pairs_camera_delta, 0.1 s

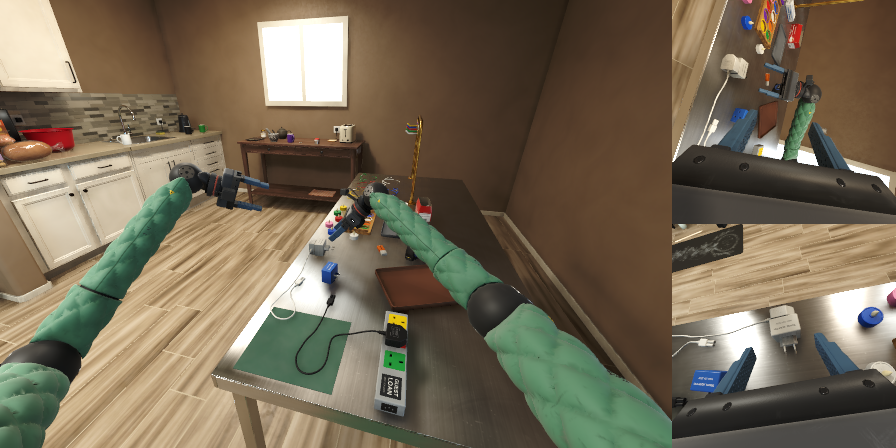R -3 30 987, -66 61 43, 20 -41 89, 82. L -234 -84 831, 89 21 40, 39 -80 -46, 72. Camera 549, 0 -90 -43

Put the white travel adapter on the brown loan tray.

R: position x=-12 y=+14 z=+9 rotation rx=+0.9 ry=+0.1 rz=+0.1 | L: position x=+2 y=-4 z=+3 rotation rx=-1.0 ry=-0.1 rz=-0.6
